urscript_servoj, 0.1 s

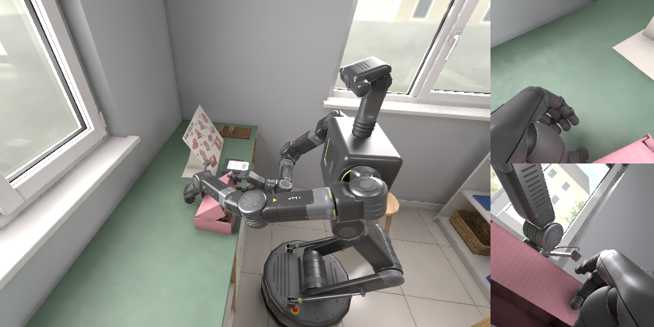R joints 35 26 -84 115 -64 -88 88, 448 -46 891, 88 -5 -48, 48 -3 88, 65, tips 7 -6 124, 14 103 125, 4 46 122, -12 55 121, -28 57 109. L joints 74 3 -86 45 68 -46 50, 633 -47 785, -19 -33 -93, -98 6 18, 31, tips 16 -24 124, 21 -70 125, 4 -70 125, -13 -71 122, -28 -72 109. Torso joints 276. Base. Camera 320 717 1611, 9 -79 -61, -99 -13 3
servoj([0.6083, 0.4554, -1.4613, 2.0101, -1.1157, -1.5273, 1.5364]) # right
rq_move(81) # right
set_thumb([0.007, -0.006, 0.124]) # right
set_index([0.014, 0.103, 0.125]) # right
set_middle([0.004, 0.046, 0.122]) # right
set_ring([-0.012, 0.055, 0.121]) # right
set_little([-0.028, 0.057, 0.109]) # right
servoj([1.2852, 0.0593, -1.5036, 0.7822, 1.1908, -0.8061, 0.8724]) # left
rq_move(171) # left
set_thumb([0.016, -0.024, 0.124]) # left
set_index([0.021, -0.070, 0.125]) # left
set_middle([0.004, -0.070, 0.125]) # left
set_ring([-0.013, -0.071, 0.122]) # left
set_little([-0.028, -0.072, 0.109]) # left
set_torso([0.276])
set_base([0.000, 0.000, 0.0000])

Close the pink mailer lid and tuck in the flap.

servoj([0.6229, 0.4446, -1.4121, 2.0681, -0.9102, -1.5359, 1.4479]) # right
set_middle([0.004, 0.046, 0.123]) # right
set_ring([-0.013, 0.054, 0.121]) # right
servoj([1.2847, 0.0600, -1.5050, 0.7836, 1.1877, -0.8042, 0.8755]) # left
rq_move(169) # left
set_thumb([0.015, -0.022, 0.124]) # left
set_base([0.000, 0.000, -0.0004])
